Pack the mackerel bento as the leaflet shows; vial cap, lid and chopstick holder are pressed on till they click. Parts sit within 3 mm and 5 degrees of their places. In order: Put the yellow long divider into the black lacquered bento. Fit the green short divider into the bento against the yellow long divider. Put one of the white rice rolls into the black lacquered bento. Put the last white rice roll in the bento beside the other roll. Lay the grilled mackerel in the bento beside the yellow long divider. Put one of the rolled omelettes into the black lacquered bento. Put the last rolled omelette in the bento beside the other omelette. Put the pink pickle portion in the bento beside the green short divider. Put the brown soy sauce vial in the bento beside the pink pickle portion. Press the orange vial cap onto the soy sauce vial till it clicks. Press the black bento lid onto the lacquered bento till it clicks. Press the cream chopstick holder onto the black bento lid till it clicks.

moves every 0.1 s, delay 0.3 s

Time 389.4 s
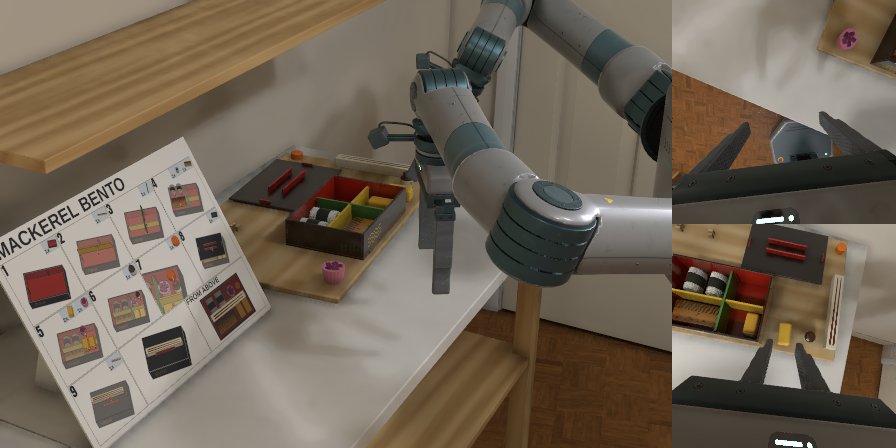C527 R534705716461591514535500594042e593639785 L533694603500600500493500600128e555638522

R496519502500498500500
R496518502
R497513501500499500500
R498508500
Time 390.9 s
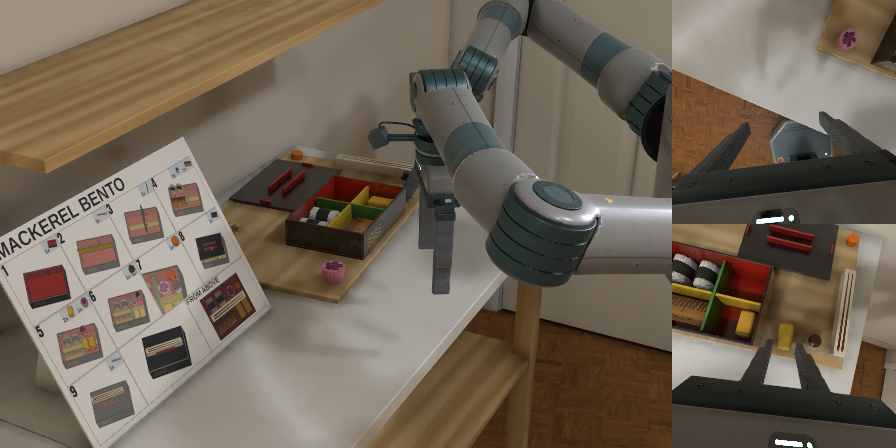C527 R532714717461591513532500595042e592644785 L533694603500600500493500600128e555638522

R501498499
R501494499
R501487499e501492499
R500475499e502487498
R500465498500500499500e501483496
R496462493499501496500e494478491
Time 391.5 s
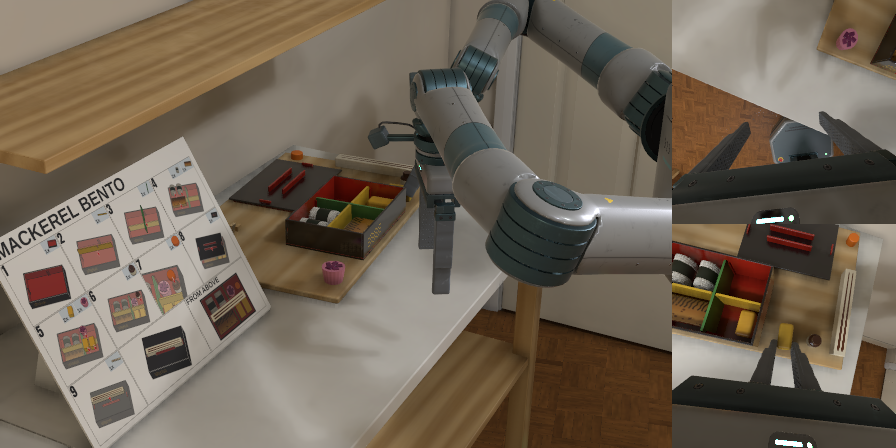C527 R532714717461591513532500595026e592644785 L533694603500600500493500600128e555638522

R492464485498501492500
R485471474495502486500
R478478463493503480500
R473483455491504476500
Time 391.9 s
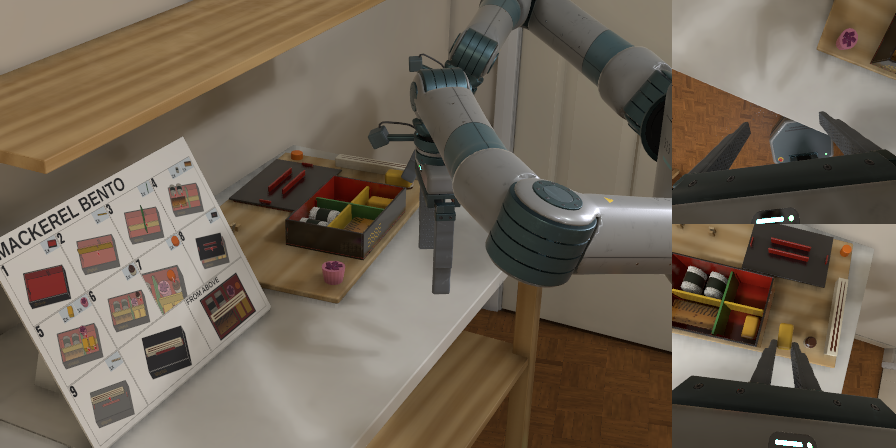C527 R531705717462592512532500595026e593639785 L533694603500600500493500600128e555638522

R471486452490505474500
R474488455490504477500
R479491462492503481500
R487496474494502488500
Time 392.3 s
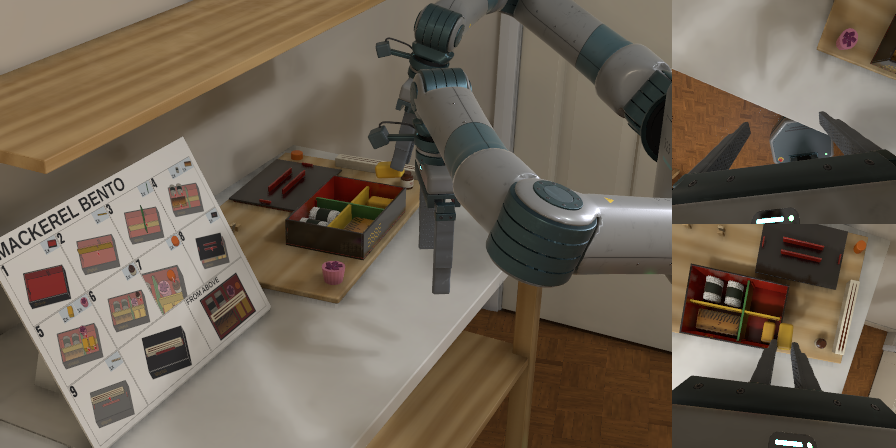C527 R526698709478597508534500594026e581630775 L533694603500600500493500600128e555638522

R493500485497502493500
R497502493498501497500
hold
R500501499
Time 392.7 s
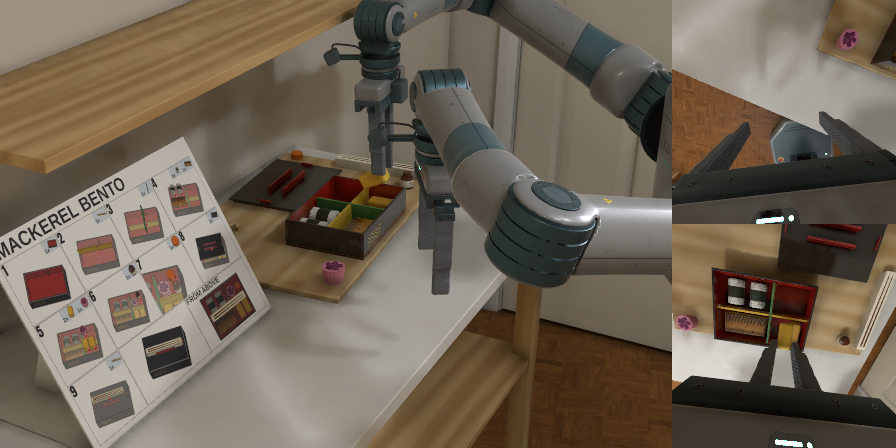C527 R517695695505600498539499592026e568627762 L533694603500600500493500600128e555638522

hold
hold
hold
hold
